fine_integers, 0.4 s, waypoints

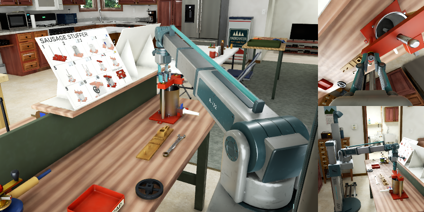R 591 -618 236, 0 0 -100, -57 -82 0, 16. Base. Camera 48 573 603, 40 -84 -37, -90 -43 0
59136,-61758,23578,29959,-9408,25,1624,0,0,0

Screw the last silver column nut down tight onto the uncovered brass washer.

59141,-61747,23586,29940,-9473,27,3124,-1,-2,0
